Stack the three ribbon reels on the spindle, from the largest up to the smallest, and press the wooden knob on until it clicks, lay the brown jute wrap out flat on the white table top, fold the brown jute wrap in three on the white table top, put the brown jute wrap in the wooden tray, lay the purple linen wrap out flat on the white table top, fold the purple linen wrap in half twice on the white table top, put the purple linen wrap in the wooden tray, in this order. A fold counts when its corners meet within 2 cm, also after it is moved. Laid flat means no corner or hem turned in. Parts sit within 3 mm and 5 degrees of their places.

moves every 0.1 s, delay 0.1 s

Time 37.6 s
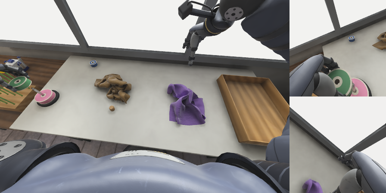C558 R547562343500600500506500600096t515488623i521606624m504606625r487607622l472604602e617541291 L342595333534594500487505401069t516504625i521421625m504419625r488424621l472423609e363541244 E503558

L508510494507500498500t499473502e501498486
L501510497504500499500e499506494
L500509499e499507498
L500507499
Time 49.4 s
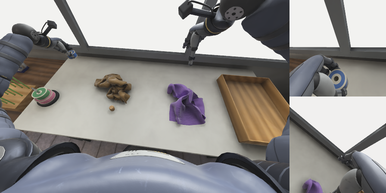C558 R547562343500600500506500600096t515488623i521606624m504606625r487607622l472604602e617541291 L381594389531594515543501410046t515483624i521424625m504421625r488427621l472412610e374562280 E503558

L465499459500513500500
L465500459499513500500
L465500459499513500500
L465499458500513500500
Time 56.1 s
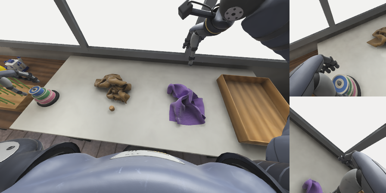C558 R547562343500600500506500600096t515488623i521606624m504606625r487607622l472604602e617541291 L348599329532595496487500401071t515497624i521411625m504410625r487410621l472408608e363539239 E503558

L500484500
L500493500
hold
L500500500
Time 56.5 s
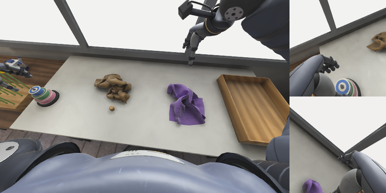C558 R547562343500600500506500600096t515488623i521606624m504606625r487607622l472604602e617541291 L348591329532595496487500401071t515497624i521411625m504410625r487410621l472408608e363538238 E503558

hold
Li500499500
Lt500503500i500495500m501498500r500507499l500502501
Lt500509500i501491501m501492501r501531490l502520503
Lt500513499i502486499m502487500r502548466l506545490
Lt501512498i502491499m502487499r502540450l507551464
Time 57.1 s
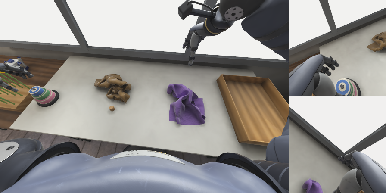C558 R547562343500600500506500600096t515488623i521606624m504606625r487607622l472604602e617541291 L348591329532595496487500401084t515502625i522403626m505405626r488430616l473420611e363538238 E503558

Li501494498m501491499l504531451
hold
Ll499498484
Lt500501500r500500498l500499496
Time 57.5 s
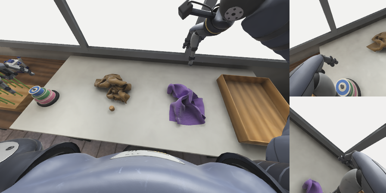C558 R547562343500600500506500600096t515488623i521606624m504606625r487607622l472604602e617541291 L348591329532595496487500401096t515512623i523395624m506394625r490461570l479462563e363538238 E503558

Lr500500498l501500498
Ll501500498
Lr500500498
hold
Lr500499499
Lr500499499
hold
L505501499500502500500t500486502i500512502m500508500
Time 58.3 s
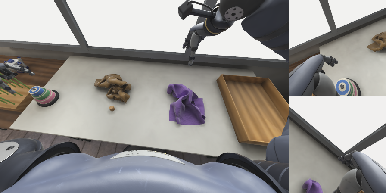C558 R547562343500600500506500600096t515488623i521606624m504606625r487607622l472604602e617541291 L348591329532595496487500401096t515513623i523395624m506393625r490460566l479461559e363538238 E503558

L515503497501505501500t500482502i500517502m500512500
L526505496502509502500t500484501i500515501m500512500
L536507494503514502500t500488500i500511500m500512500
L542509492503516503500t500488500i500510500m500512500
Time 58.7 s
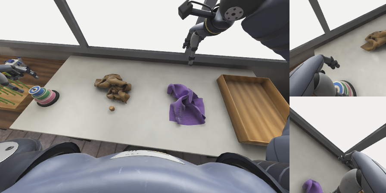C558 R547562343500600500506500600096t515488623i521606624m504606625r487607622l472604602e617541291 L357593328530595495477502403072t515495625i523411626m506406625r490460566l479461559e363536236 E503558

L545510491503517503500t500493500i500511500m500512500
L546510492503517503500t500494500i500504500m500512500
L545509492503517503500t500497500i500504500m500505500
L545509492503517502500t500497500m500505500
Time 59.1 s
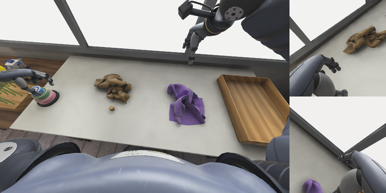C558 R547562343500600500506500600096t515488623i521606624m504606625r487607622l472604602e617541291 L376597324523597492452504412050t515486624i523421626m506420625r490460566l479461559e364534232 E503558

L546509492503517502500t500501500i500501500m501500500
L546510491504517503500t500493499i500504499m500505499r500500499
L545510491504517503500t500498500i500501500m500501500r501500500
L545510492503517502500t500492499i500504499m500504499r500500499
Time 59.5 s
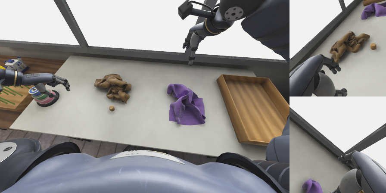C558 R547562343500600500506500600096t515488623i521606624m504606625r487607622l472604602e617541291 L396601320516598492431506428043t515482624i523424625m506424625r490460566l479461559e364535232 E503558

L545510492503517502500t500501500i500499500m500499500r500500501
L545510492503517503500r499500500
L545509491503517503500m500498501
L546509491503517503500
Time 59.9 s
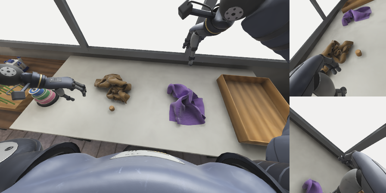C558 R547562343500600500506500600096t515488623i521606624m504606625r487607622l472604602e617541291 L416606316510599493414505449042t515481624i523424625m506424625r490460566l479461559e363538237 E503558

L546510491503517503500
L545510491503517502500
L545510491503517502500
L543509492503516502500
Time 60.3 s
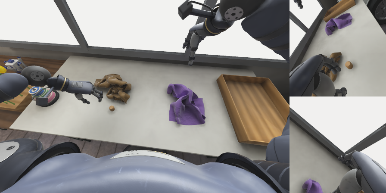C558 R547562343500600500506500600096t515488623i521606624m504606625r487607622l472604602e617541291 L436610312504600496404503473044t515482624i523424625m506423625r490460566l479461559e363546248 E503558

L538508493503514502500
L530506494503511502500
L520504496502508501500
L512502497501505501500
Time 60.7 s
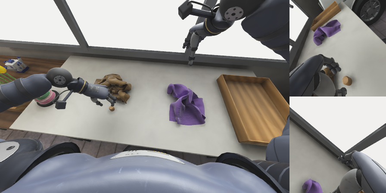C558 R547562343500600500506500600096t515488623i521606624m504606625r487607622l472604602e617541291 L451614309500600500400500493044t515482624i523424625m506423625r490460566l479461559e365557260 E503558

hold
hold
hold
L499511502
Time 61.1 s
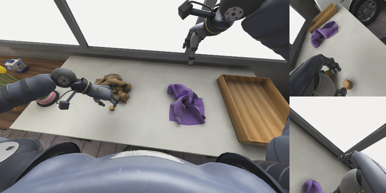C558 R547562343500600500506500600096t515488623i521606624m504606625r487607622l472604602e617541291 L453614309500600500400500496044t515482624i523424625m506423625r490460566l479461559e366560263 E503558

L498521504
L498523503499500499500
L499520502
L500518501e501502503
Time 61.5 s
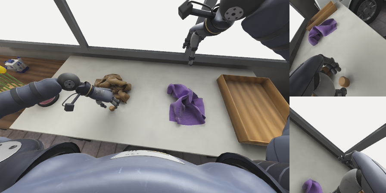C558 R547562343500600500506500600096t515488623i521606624m504606625r487607622l472604602e617541291 L452622310501600499400501496044t515482624i523424625m506423625r490460566l479461559e367562264 E503558

L500516500
L500510500
hold
hold
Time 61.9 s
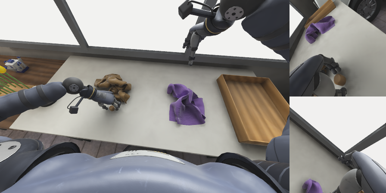C558 R547562343500600500506500600096t515488623i521606624m504606625r487607622l472604602e617541291 L452628310501600499400500496044t515482624i523424625m506423625r490460566l479461559e367563265 E503558

L500499500
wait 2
Lt500495500i500504500m500505500
hold
Li500504500m500505500
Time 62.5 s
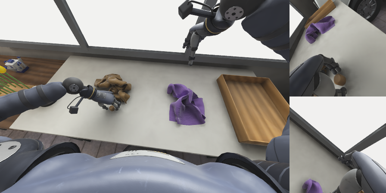C558 R547562343500600500506500600096t515488623i521606624m504606625r487607622l472604602e617541291 L452628310501600499400501496039t515480624i523426625m506426625r490460566l479461559e367563265 E503558

Lt500497500i500504500m500505500
Lt500497500i500504500m500505500
Lt500497500i500504500m500505500
Lt500497500i500504500m500505500
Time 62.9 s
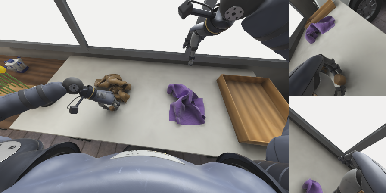C558 R547562343500600500506500600096t515488623i521606624m504606625r487607622l472604602e617541291 L452628310501600499400501495030t516476624i523431625m506432625r490460566l479461559e367563265 E503558

Lt499497500i500504500m500505500
Lt499497500i500504500m500505500
Lt500501500i500504500m500501499
Lt500501500i500504500m500500499
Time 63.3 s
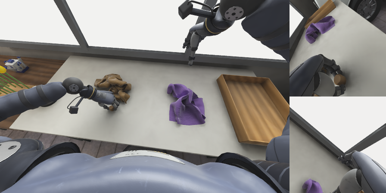C558 R547562343500600500506500600096t515488623i521606624m504606625r487607622l472604602e617541291 L452627310501600499400501495024t515474624i523435625m506436626r490460566l479461559e367563265 E503558

Li500505500
Lt500495500i500501500m500502500
Lt501489498i500502499m500505499r500499498l500499499
Lt501486497i499503498m500506498r500500497l501500497
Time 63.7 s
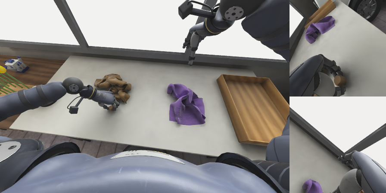C558 R547562343500600500506500600096t515488623i521606624m504606625r487607622l472604602e617541291 L452627310501600499400501495023t515475625i524438626m506436625r490460566l479461559e367563265 E503558

Lt501488497l501500497
Lt501488497i499506498m500507497r500500497l501500497
Lm500507498r500500497
Ll500500498
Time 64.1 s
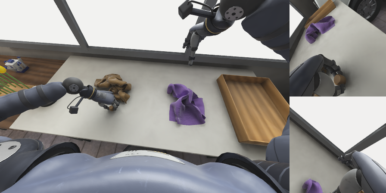C558 R547562343500600500506500600096t515488623i521606624m504606625r487607622l472604602e617541291 L452628310501600499400501495021t515473624i523437625m506437625r490460562l479461556e367563265 E503558

Lr500500497l500500498
hold
L500490500r500499497l500499498
L500474500
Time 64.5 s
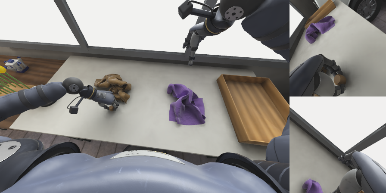C558 R547562343500600500506500600096t515488623i521606624m504606625r487607622l472604602e617541291 L452627310501600499400501496021t515473624i524437625m507437626r490460559l479461554e367563265 E503558

L497459501
L493451502r500499498l500499499
L486455503500497500500t501487497m499507497
L477467506500491500500t501486497i499507499m499508497r500499499l500499499
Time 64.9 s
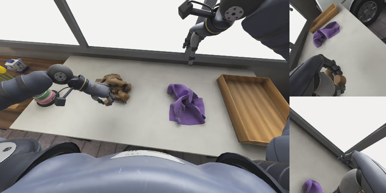C558 R547562343500600500506500600096t515488623i521606624m504606625r487607622l472604602e617541291 L450609311501600500400501495021t515473624i524437625m507437625r490459557l478459552e366558263 E503558

L470479508500486500500t501484496i499507498m499509496r500498499
L466486509500483500500t501486496m500508497
L462490510499482500500t501488497i499505498m500507497
L458493512499482500500m500506498
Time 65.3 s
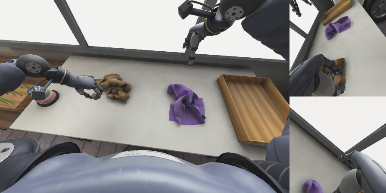C558 R547562343500600500506500600096t515488623i521606624m504606625r487607622l472604602e617541291 L436600315501600500404501473020t515473624i524438625m506437625r490457556l478459551e363548251 E503558

L456494512500482500500
L455494512500481500500
L455494512500481501500
L456494512500481501500
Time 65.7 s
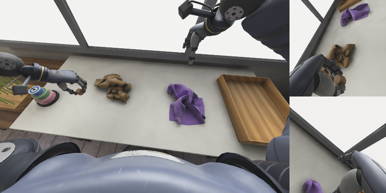C558 R547562343500600500506500600096t515488623i521606624m504606625r487607622l472604602e617541291 L417597320501600500415501447021t515473624i523438625m506437625r490457556l478459551e363540240 E503558

L456494512500482500500
L456495512500482500500e501496487
L456495511500481501500
L457495511500481501500m500507497
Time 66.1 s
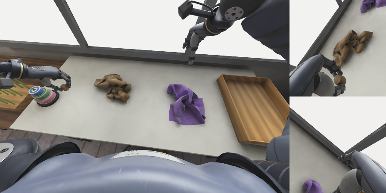C558 R547562343500600500506500600096t515488623i521606624m504606625r487607622l472604602e617541291 L397595325501600500434501425021t515473624i523438625m506437625r490457556l478459551e363536233 E503558

L459496510500482501500
L461496509501482500500
L459497508501483500500
L454498508500486501500
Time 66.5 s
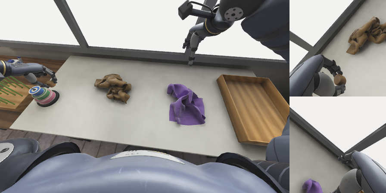C558 R547562343500600500506500600096t515488623i521606624m504606625r487607622l472604602e617541291 L379593330501600500457501410021t515473624i523438625m506437625r490457556l478459551e364535231 E503558

L449499508500489501500
L447500507500490500500t500487497
L447502505500490500500t500488497
L446503504500489501500t500487497
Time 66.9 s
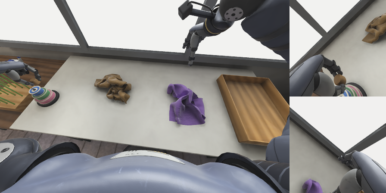C558 R547562343500600500506500600096t515488623i521606624m504606625r487607622l472604602e617541291 L356593333501600500474501404021t515473624i523438625m506437625r490457556l478459551e364536233 E503558

L453503503500490501500t501486496i499506499m500508497
L463502502500492501500t501484496
L477501501500495501500t501483495i499507498m499509496
L491500500t501488497i500505498m499507497
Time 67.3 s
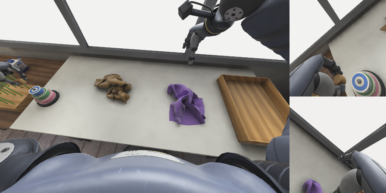C558 R547562343500600500506500600096t515488623i521606624m504606625r487607622l472604602e617541291 L337594334501600500487500401021t515473624i523438625m507437625r490457556l478459551e363539238 E503558

hold
hold
Li499505499m500506498
L502501499
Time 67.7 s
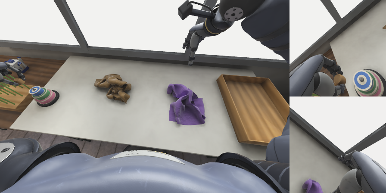C558 R547562343500600500506500600096t515488623i521606624m504606625r487607622l472604602e617541291 L336594334500600500488500401020t515473624i524438625m506438625r490457556l478459551e363540239 E503558

L514503495
L525505490
L526507489500501500500
L521509491
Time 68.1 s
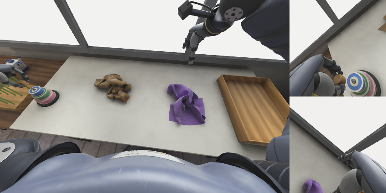C558 R547562343500600500506500600096t515488623i521606624m504606625r487607622l472604602e617541291 L343596331500600500487500401020t515473624i524437625m506438625r490457556l478459551e363537235 E503558

L511511495
L502511499
L500510500
L500508500
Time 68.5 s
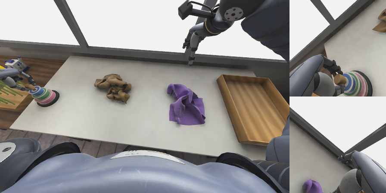C558 R547562343500600500506500600096t515488623i521606624m504606625r487607622l472604602e617541291 L347601330500600500487500401020t515473624i524437625m506438625r490457556l478459551e364535232 E503558

L500505500
hold
hold
Lt501491498i499504499m500505498
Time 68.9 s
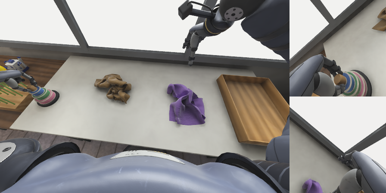C558 R547562343500600500506500600096t515488623i521606624m504606625r487607622l472604602e617541291 L347602330500600500487500401020t515473624i524437625m506438625r490457556l478459551e364535232 E503558

Lt500497500i500501500m500502500
Lt500501500i500499500m500499500
Lt500502500i500498500m500498500
Lt500503500i500496500m500497500
Lt500504500i500495500m500496500
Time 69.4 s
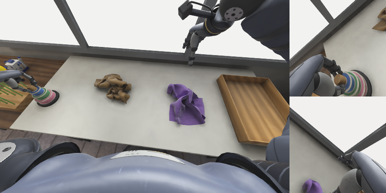C558 R547562343500600500506500600096t515488623i521606624m504606625r487607622l472604602e617541291 L347602330500600500487500401024t515475625i524436626m506436626r490457556l478459551e364535232 E503558

Li500494500m500493500r500502503l500501501
Lt500502500r500502506l501502505
Lr500501504l500501504
Lr500501503
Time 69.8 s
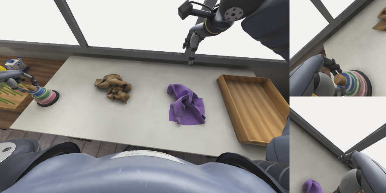C558 R547562343500600500506500600096t515488623i521606624m504606625r487607622l472604602e617541291 L347602330500600500487500401034t515478625i524430626m506430626r490459559l478460553e364535232 E503558

Lt500499500r500500502l500500502
hold
L500498500r500500502
L500491500r500500502l501500502
L500484500r500500502
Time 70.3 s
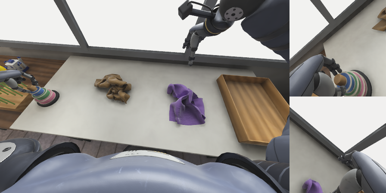C558 R547562343500600500506500600096t515488623i521606624m504606625r487607622l472604602e617541291 L347602330500600500487500401034t515478625i524429626m506428626r490459563l478460557e364535232 E503558

L500483500r500500502
L500485500l500500501
L499491500r500501501
hold
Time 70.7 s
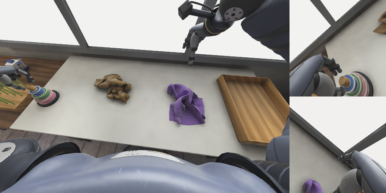C558 R547562343500600500506500600096t515488623i521606624m504606625r487607622l472604602e617541291 L347595330500600500487500401034t515478625i524429626m506428626r490459565l479460559e364534231 E503558

L500500500l500501501
hold
Lt500495500i500505500m500505500
Lt500494500i500506500
Lt500494500i500506500m500506500
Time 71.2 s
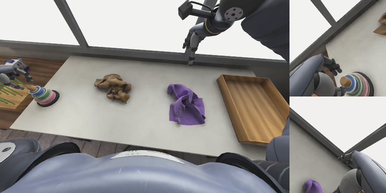C558 R547562343500600500506500600096t515488623i521606624m504606625r487607622l472604602e617541291 L347595330500600500487500401032t515477625i524430626m506429626r490460566l478461560e364534231 E503558

Lt500495500i500506500m500506500
Lt500495500i500506500m500506500
Lt500495500i500506500m500506500
Lt500495500i500506500m500506500
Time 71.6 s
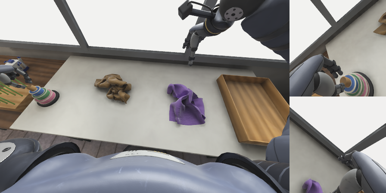C558 R547562343500600500506500600096t515488623i521606624m504606625r487607622l472604602e617541291 L347595330500600500487500401017t515470625i524438626m506437626r490460566l478461560e364534231 E503558

Lt500495500i500506500m500506500
Lt500495500i500506500m500506500
Lt500495500i499506500m500506500
Lt500495500m500505500
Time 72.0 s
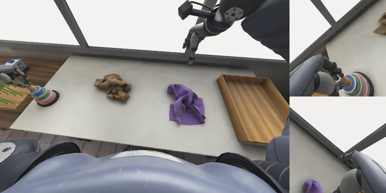C558 R547562343500600500506500600096t515488623i521606624m504606625r487607622l472604602e617541291 L347595330500600500487500401004t515464625i524445626m506444626r490460566l478461560e364534231 E503558

Lt500496499m500501499
Lt501488496i499507497m500506497r500500499l501499499
Lt502477490i497512495m499511494r500500498l501499498
Lt504470485i496515493m499515492r500500497l501499497
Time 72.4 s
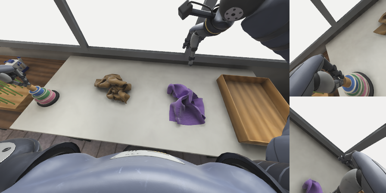C558 R547562343500600500506500600096t515488623i521606624m504606625r487607622l472604602e617541291 L347595330500600500487500401000t515458624i524449626m506449625r490460566l478461560e364534231 E503558

L500501500t502480491i497510495m499510495r500500497
L500506500t502490496i499506497m501505498r500500497l501500497
L500511500t500500499i501502499m501499500r500500497
L500512500t500501500i500501500m502499501r500500497l500500498
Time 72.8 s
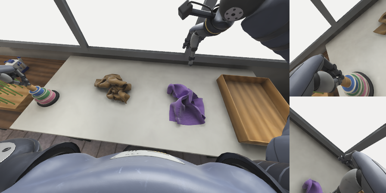C558 R547562343500600500506500600096t515488623i521606624m504606625r487607622l472604602e617541291 L347596330500600500487500401000t515454623i524450625m504452624r490460562l479460556e364535231 E503558

L500512499m500499500l500500498
L500516499t501484493i497507497m499507496r499499499l500499499
L499520499t504470483i495514492m499514491l500499499
Lt506462476i494519490m499518488r500499499l500499499
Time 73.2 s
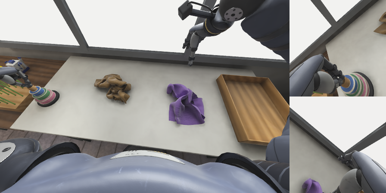C558 R547562343500600500506500600096t515488623i521606624m504606625r487607622l472604602e616541291 L346597330500600502487502401000t515457623i524451625m505451624r490460559l479460554e363535232 E503558

Lr500499498l500499498
hold
L498519497t507466478r500499498l500499498
L498517497t506467479i495516491
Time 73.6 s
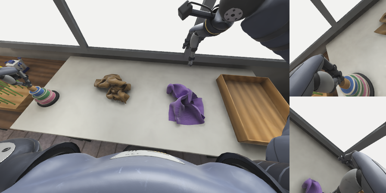C558 R547562343499600500506500600096t515488623i521606624m504606625r487607622l472604602e616541291 L346597331500600503487503401000t514452621i523454624m506452623r490459558l478458552e363535232 E503558

L498508497t504480489i498506496m500507494r500500501l501501501
L498499497t501507500i501489501m501489500r500501506l501502505
L499497498t499527503i501476501m501475502l501502507
Lt498530503i501478501m498477503l500501504
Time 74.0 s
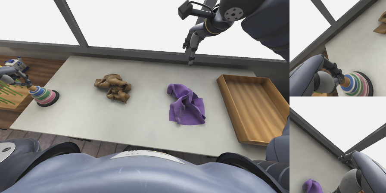C558 R547562343500600500506500600096t515488623i521606624m504606625r487607622l472604602e617541291 L347597329500600500487501401000t517452621i524446625m508448623r490459560l479460554e364535231 E503558

Lt499523502m498483502r500500502
Lt500509500i500493500r500500502l500500502
Li499498500
Lt500500501m501500500r500500502
